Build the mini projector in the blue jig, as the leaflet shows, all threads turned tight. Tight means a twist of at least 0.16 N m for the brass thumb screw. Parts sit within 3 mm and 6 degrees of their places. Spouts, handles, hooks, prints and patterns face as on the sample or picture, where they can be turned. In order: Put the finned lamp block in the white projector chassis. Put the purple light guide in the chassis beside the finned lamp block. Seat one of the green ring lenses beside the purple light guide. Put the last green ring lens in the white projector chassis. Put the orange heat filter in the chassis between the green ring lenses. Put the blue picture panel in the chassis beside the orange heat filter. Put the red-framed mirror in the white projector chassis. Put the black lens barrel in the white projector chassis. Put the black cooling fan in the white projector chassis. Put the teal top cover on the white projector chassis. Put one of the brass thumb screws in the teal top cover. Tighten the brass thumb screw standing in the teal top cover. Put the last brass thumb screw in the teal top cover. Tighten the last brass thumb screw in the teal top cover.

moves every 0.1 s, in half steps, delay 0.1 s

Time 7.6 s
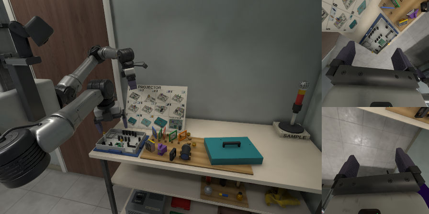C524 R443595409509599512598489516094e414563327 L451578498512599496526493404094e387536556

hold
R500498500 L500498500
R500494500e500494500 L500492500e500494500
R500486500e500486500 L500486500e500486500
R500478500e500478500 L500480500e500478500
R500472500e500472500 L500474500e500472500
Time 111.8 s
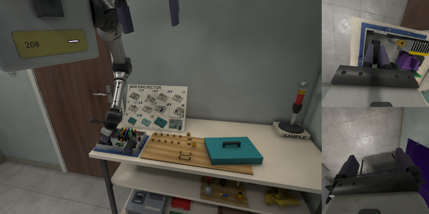C524 R491500353513599508597489477094e433468288 L409647463458590510524500597014e435549517

hold
hold
hold
hold
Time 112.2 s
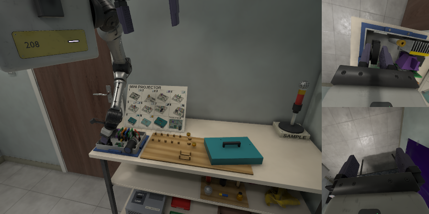C524 R491500353513599508597489477094e433468288 L409648463458590510524500597026e435549517

hold
L500490500
L500476500
L509458501500506500500
L525446498500514500500
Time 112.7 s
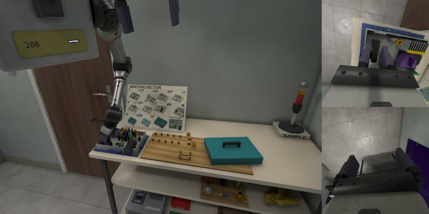C524 R491500353513599508597489477094e433468288 L409644463458590510524500597026e436548518

L546452496500522500500e551490509
L562472494501530502500
L574488491501536502500
L576496491501540502500
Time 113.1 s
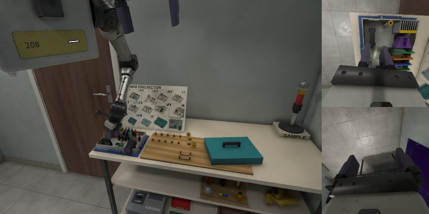C524 R491500353513599508597489477094e433468288 L422635462461590520545500589026e448546519

L577496492501540502500
L577496492503538501500
L577496492503538501500
L577496492501538502500
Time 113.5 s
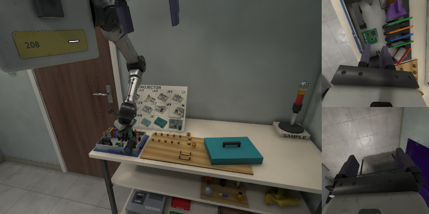C524 R491500353513599508597489477094e433468288 L436635461466589530566500575026e457548516

L577496492501538502500
L578496494502538499500
L577498492502538499500
L579498492500538500500
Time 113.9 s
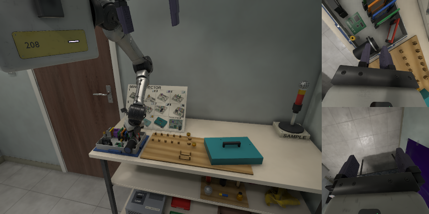C524 R491500353513599508597489477094e433468288 L453634459476589539585500553026e468549511

L578496490501538502500
L579494492503538501500
L578496490502538499500
L578496490502538499500
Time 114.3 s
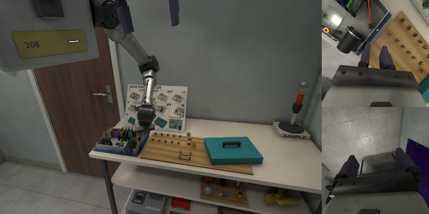C524 R491500353513599508597489477094e433468288 L472633457489588546597500523026e479549505

L578496490502538499500
L578496490500538500500
L579496492500538500500
L579496492502538499500
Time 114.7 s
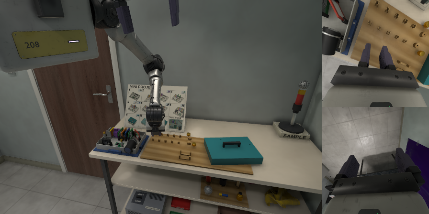C524 R491500353513599508597489477094e433468288 L487632455501588548600500498026e484548502

L577496488502538499500
L577496488502540499500
L578496490502540499500
L578496490502538499500
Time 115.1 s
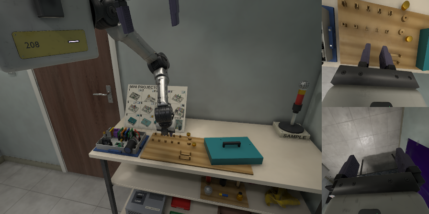C524 R491500353513599508597489477094e433468288 L506631453517587546594500466026e492545498

L577496488500538500500
L579494487499538498500
L579494487501538497500
L579496487502538499500
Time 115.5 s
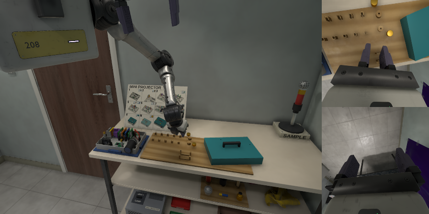C524 R491500353513599508597489477094e433468288 L521630450528587541583500444026e496542497

L577496488500538500500
L577496488499538498500
L577496488501540497500
L576496486502540499500
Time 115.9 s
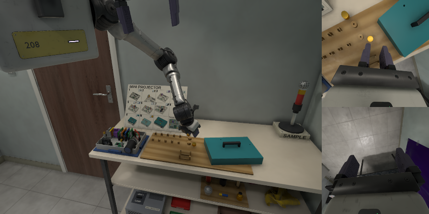C524 R491500353513599508597489477094e433468288 L540630447541586531560500420026e502539494

L576494486499538498500
L576494486499538498500
L575496487499538498500
L576496486499538498500
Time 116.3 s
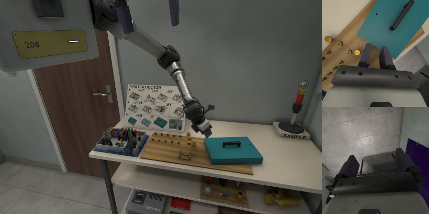C524 R491500353513599508597489477094e433468288 L554629445548586520538500408026e505537492

L576494486501538497500
L576496484501538497500
L572506486500536500500
L569522489500528500500
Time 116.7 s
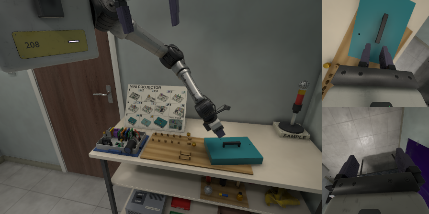C524 R491500353513599508597489477094e433468288 L572629442552585504508500400026e509535487

L558530494499518498500
L536530494
L517522500500502500500
L504510500
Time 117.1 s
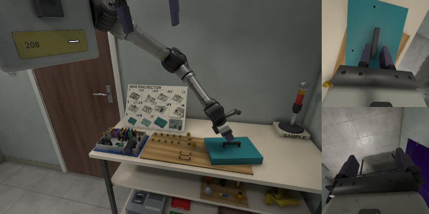C524 R491500353513599508597489477094e433468288 L581634440553585500499500400026e511538479

hold
hold
hold
hold
L504512500500500500512
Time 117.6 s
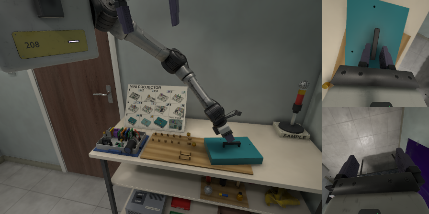C524 R491500353513599508597489477094e433468288 L581635441553585500499500400026e511539477

L512524502
L517532500
L520532501
L517526500
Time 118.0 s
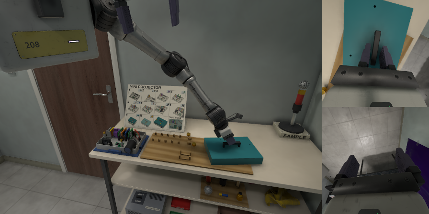C524 R491500353513599508597489477094e433468288 L585641441553585499499500400033e510543469

L513518499
hold
hold
L501500502
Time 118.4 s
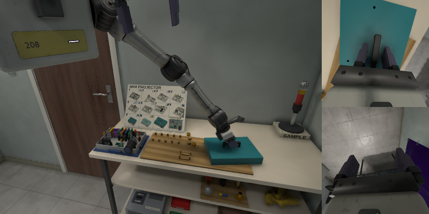C524 R491500353513599508597489477094e433468288 L586643441553585499499500400038e510545464

hold
hold
L499500498500500500470
hold
hold
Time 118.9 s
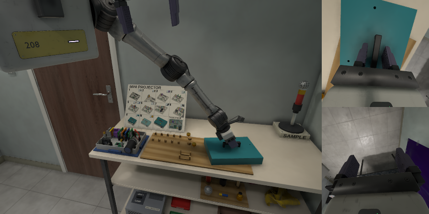C524 R491500353513599508597489477094e433468288 L586643441553585500499500400038e510545464

hold
hold
hold
hold
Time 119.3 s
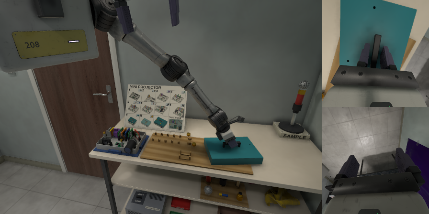C524 R491500353513599508597489477094e433468288 L586643441553585500499500400020e510545464

hold
hold
hold
L500498500
L500486500
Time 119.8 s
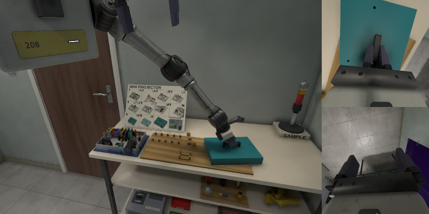C524 R491500353513599508597489477094e433468288 L586643441553585500499500400013e510545464

L499468503
L491446506500494500500
L476434510500486500500
L455448512500476500500
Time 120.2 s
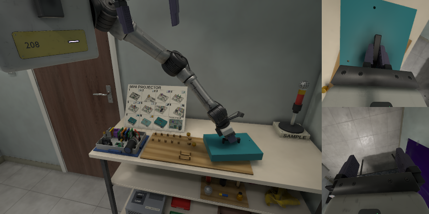C524 R491500353513599508597489477094e433468288 L583634442553585503504501400013e511538476

L440470516497466499500
L431488517497462499500
L432492519500462500500e489494531
L432492519500464500500
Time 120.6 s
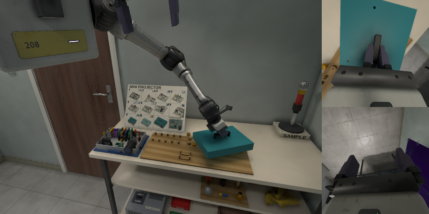C524 R491500353513599508597490477094e433468288 L570629445551585516531500405013e508536486

L431492517500464500500
L428494521501462502500
L430494518501462502500
L431492517500462500500
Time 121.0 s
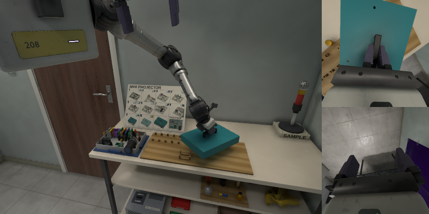C524 R491500353513599508597490477094e433468288 L554628449544585529556500417013e506536492

L430492518500462500500
L428494519500462500500
L430494518500464500500
L430494518500464500500
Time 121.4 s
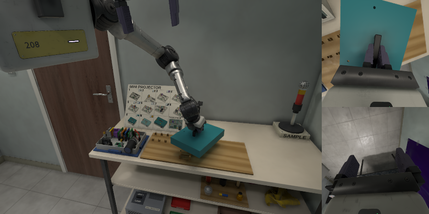C524 R491500353513599508597490477094e433468288 L539626453534585540577499436013e502537495

L430492518501462502500
L429492516501462502500
L429492516500464500500
L429494516500464500500
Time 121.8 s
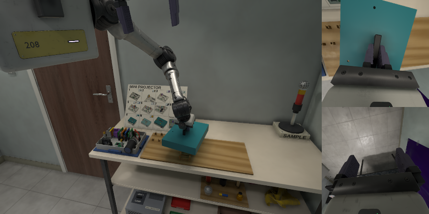C524 R491500353513599508597489477094e433468288 L524625457521585548592500460013e499537499

L429494516500462500500
L429492516500462500500
L429492516501464502500
L429492516501464502500
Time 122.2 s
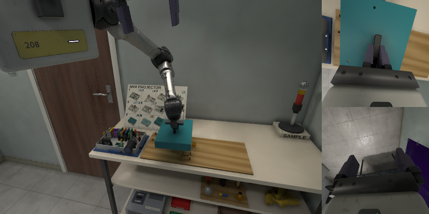C524 R491500353513599508597489477094e433468288 L508624460507585552599500487013e495538503

L428492514500462500500
L428492514500462500500
L428492514500464500500
L428492514500464500500
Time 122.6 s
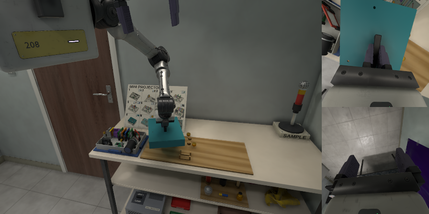C524 R491500353513599508597489477094e433468288 L492622463492585552599500516013e490538507

L428492514501462502500
L428492514501462502500e484490519
L428492514500462500500e485488521
L430492513500464500500e483488522
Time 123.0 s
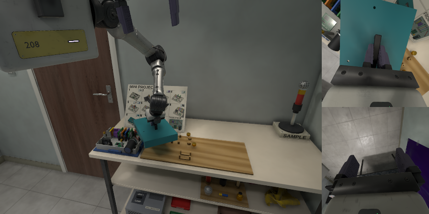C524 R491500353513599508597489477094e433468288 L477621466477585548590500543013e486536512

L430492513500464500500
L429492512500462500500
L428492514501462502500
L429492512501464502500
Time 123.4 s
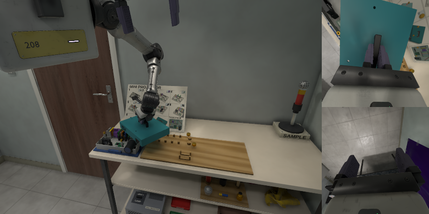C524 R491500353513599508597489477094e433468288 L461619469465585539575500567013e482533517

L429492512500464500500
L429492512500464500500
L430492513500462500500
L432492513500462500500
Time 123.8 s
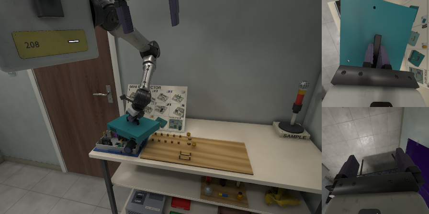C524 R491500353513599508597489477094e433468288 L448618471456585530556500583013e478530521

L432492513501464502500
L433492510501466502500
L441498509500468500500
L459516506500478500500
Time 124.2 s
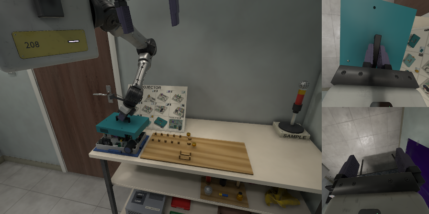C524 R491500353513599508597489477094e433468288 L432617474449585515529500596013e472525527

L480532504500490500500
L494532500
L500522500
hold
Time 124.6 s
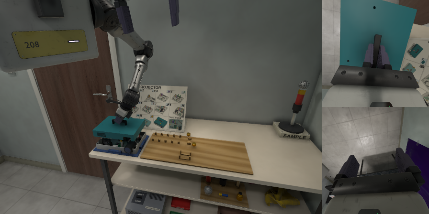C524 R491500353513599508597489477094e433468288 L429623474449585513525500597013e468529526

L502502499
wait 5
L500500500
L500504500
L501508497500498500500
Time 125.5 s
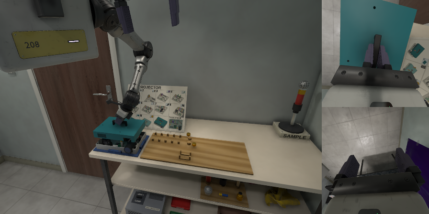C524 R491500353513599508597489477094e433468288 L429624474449585513525500597013e468530526

L501510497
L502510499
L500510500
L500510500
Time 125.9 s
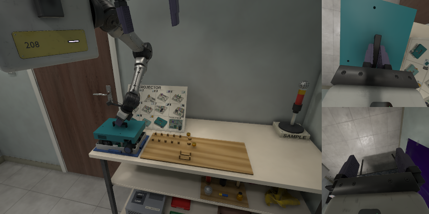C524 R491500353513599508597489477094e433468288 L429627474449585513524500597013e467531526

L500510500
L500508500
L500508500
L500510500
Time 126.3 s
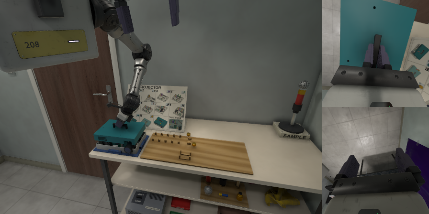C524 R491500353513599508597489477094e433468288 L429629474448585513524500597013e466533525

L502510499
L502510499
L500510500
L500510500
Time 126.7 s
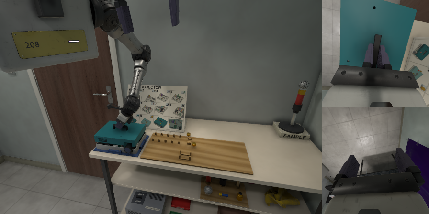C524 R491500353513599508597489477094e433468288 L429632474449585513524500597013e465535524

L500510500
L501510502
L501510502
L502508499
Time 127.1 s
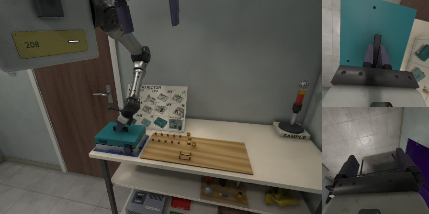C524 R491500353513599508597489477094e433468288 L429634474448585513524500597013e464536524

L500504500
L500500500
hold
hold
hold
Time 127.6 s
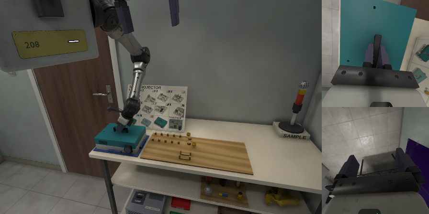C524 R491500353513599508597489477094e433468288 L429635474448585513524500597013e464537523

hold
hold
hold
L500502500500500500523
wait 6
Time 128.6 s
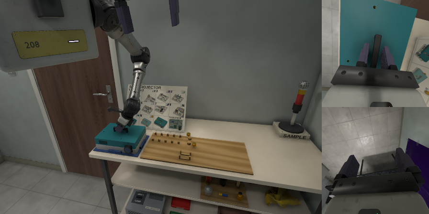C524 R491500353513599508597489477094e433468288 L429635474448585513524500597036e464537523

hold
L500490500
L500474500
L510460503499504498500
L526450505498512496500
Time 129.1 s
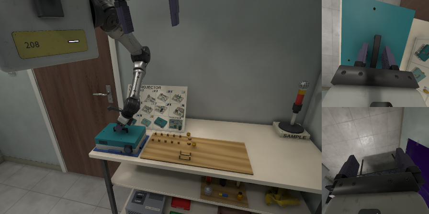C524 R491500353513599508597489477094e433468288 L429633474449585513524500597036e464535524

L546458507498522494500
L564484509497532493500
L571504510496536491500
L575510510495538489500
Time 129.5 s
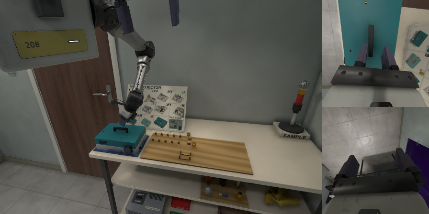C524 R491500353513599508597489477094e433468288 L438625475455587518539501592036e472529525

L575508510494538490500
L575510508494536491500
L575510510494536491500
L575510508493538492500
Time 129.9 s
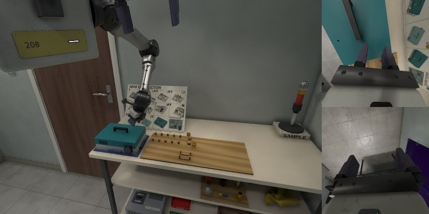C524 R491500353513599508597489477094e433468288 L454627477467591526563500578036e478528523

L575508508491538493500
L575508508491536493500
L575508508491536493500
L575510508491536493500
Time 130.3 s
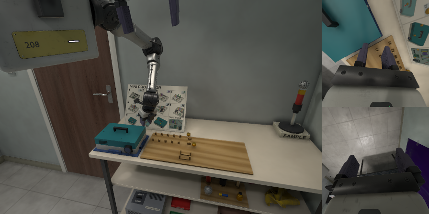C524 R491500353513599508597489477094e433468288 L472629479481594527584501555036e484524521

L574510507491536493500
L574510507490538496500
L574508507488538496500
L574508507488536496500
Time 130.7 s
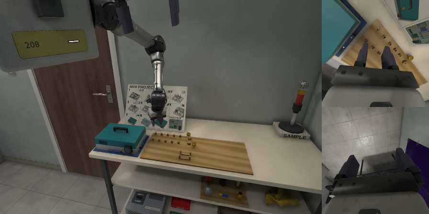C524 R491500353513599508597489477094e433468288 L488632481492597523596501529036e488522520

L573508505490536497500
L573508505488536498500
L574508507488538498500
L573508509489538500500
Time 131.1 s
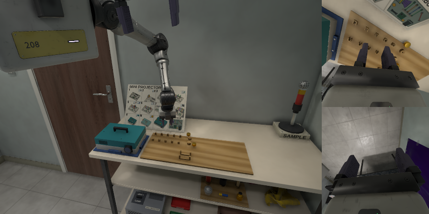C524 R491500353513599508597489477094e433468288 L502633482498599517600501506036e490521519

L571508505489538500500
L571508505487536501500
L571508505488536503500
L571510505491538504500
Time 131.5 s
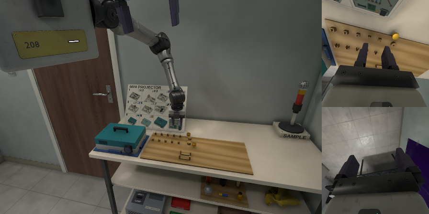C524 R491500353513599508597489477094e433468288 L520635484502600507597500475036e494521516

L566518503491536504500
L555534503493530503500
L536544503494520502500
L515542500
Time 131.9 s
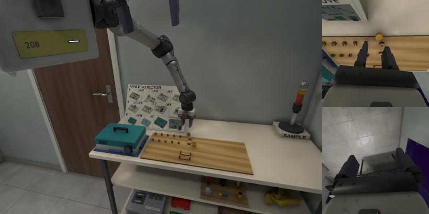C524 R491500353513599508597489477094e433468288 L533641485500600501588500453036e496528510

L503528501500504500500
L500512500
hold
hold
